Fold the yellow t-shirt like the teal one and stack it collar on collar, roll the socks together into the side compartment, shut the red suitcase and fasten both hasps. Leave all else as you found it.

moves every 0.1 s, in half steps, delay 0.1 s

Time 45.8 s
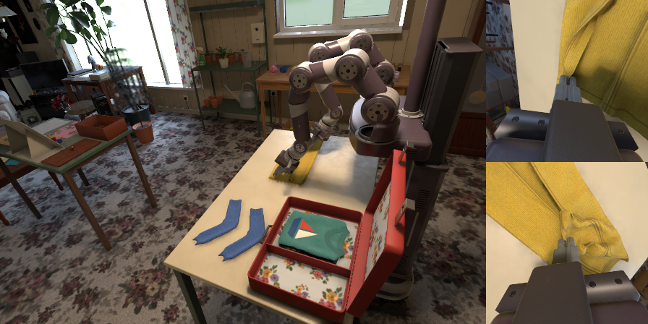C533 R569682556451587509455466582004e578566556 L518684507450582529573557463004e549568489

hold
hold
hold
R503500499500502500518 L503498499500500500518
L503496499
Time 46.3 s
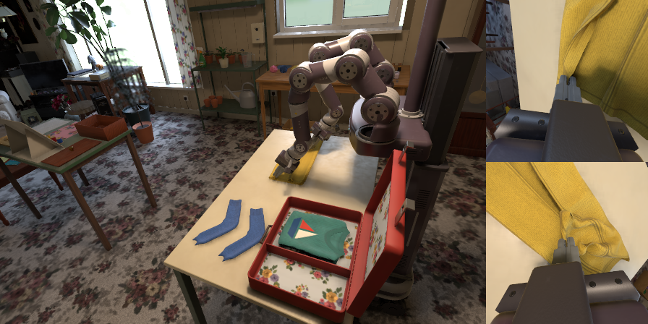C533 R569682556451587509455466582004e578567556 L518684507450582529573557463004e549568489

R503498499500500500500
R503496497 L503496499
R508490495501498498500 L510492495498500499500
R513484492 L516486491497500497500
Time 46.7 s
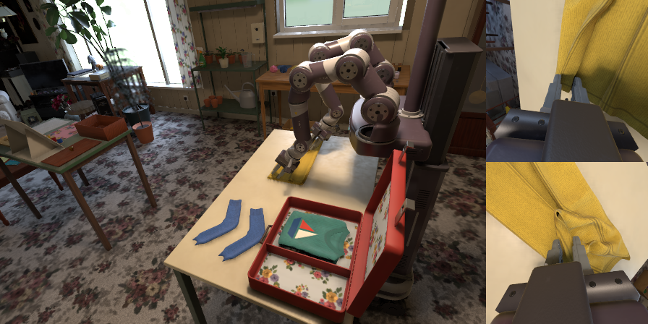C533 R570682556451587509455466583022e578566555 L518684507451582529573557463022e549567489

R516482491499498497500 L520484490
R517482489499496497500 L519484490499502496500
R516482491499496496500 L519484490498502495500
R513478494502496494500 L518480492496500494500
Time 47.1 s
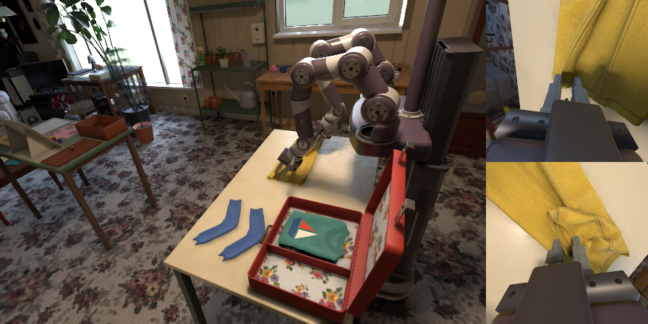C533 R573678554453588507452467582022e579562554 L522681505453584528574555462022e550563488

R507466511506490489500 L515464493493500489500
R501452528509484480500 L512450490489500483500
R496444539509482476500 L510440491486500480500
R496444541509482476500 L510438491485500477500
